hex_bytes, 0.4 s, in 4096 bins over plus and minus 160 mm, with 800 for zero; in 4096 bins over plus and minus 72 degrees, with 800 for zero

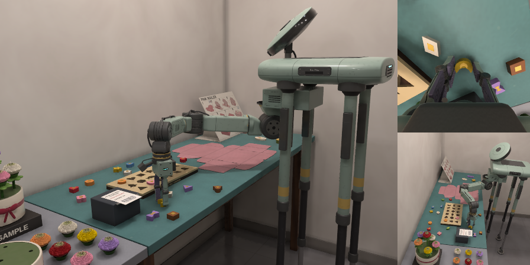R -138 504 1207, 0 100 0, 39 0 -92, 38. Base. Camera 1331, 0 22 98, 100 2 0

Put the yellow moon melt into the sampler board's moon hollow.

8167C4643800800839B78800800800
